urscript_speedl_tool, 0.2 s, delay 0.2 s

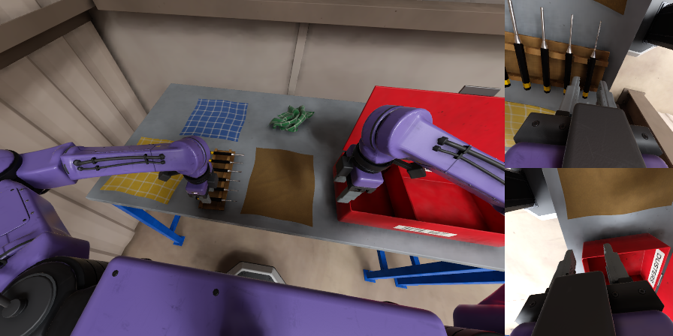R 237 423 220, 0 100 0, 13 0 99, 50. L -146 535 256, 0 100 0, -10 0 -99, 32. Base. Head 9 56. Camera 594, 0 83 56, 100 0 0

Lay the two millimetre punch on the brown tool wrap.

speedl(in_tool([0.000, 0.000, 0.000, 0.00, 0.00, 0.00]), a=5) # right
rq_move(121) # right
speedl(in_tool([0.001, 0.001, 0.035, 0.00, 0.00, 0.00]), a=5) # left
rq_move(169) # left
set_base([0.000, 0.000, 0.00])
set_head([0.00, 0.00])
